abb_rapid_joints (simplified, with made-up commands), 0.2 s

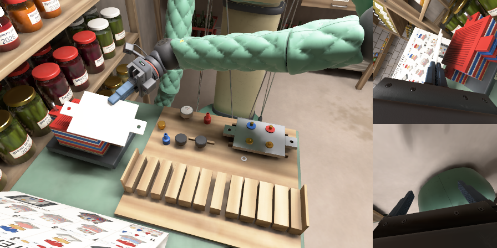R joints 23 -4 126 29 105 48 8, 267 -297 198, -36 34 -87, -87 -46 18, 110. L joints 77 14 -112 107 -14 -76 -144, 745 -195 1008, 92 -34 -19, -28 -24 -93, 3. Torso joints 815. Base. Camera 1115 158 1441, -62 -25 -74, -37 93 -1
T_ROB_R: MoveAbsJ [23.3,-4.2,125.7,28.7,105.4,47.6,7.8], v10, fine, tool0;
T_ROB_R: g_MoveTo 110.0;
T_ROB_L: MoveAbsJ [76.7,14.3,-111.6,107.4,-14.0,-76.4,-144.2], v10, fine, tool0;
T_ROB_L: g_MoveTo 2.7;
Set_torso [814.9];
Set_base [0.0,0.0,0.0];

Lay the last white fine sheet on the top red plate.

T_ROB_R: MoveAbsJ [23.3,-4.2,125.7,28.8,105.4,47.6,7.8], v10, fine, tool0;
T_ROB_L: MoveAbsJ [77.7,6.5,-116.6,101.7,-20.8,-79.7,-150.8], v400, fine, tool0;
T_ROB_L: g_MoveTo 0.0;
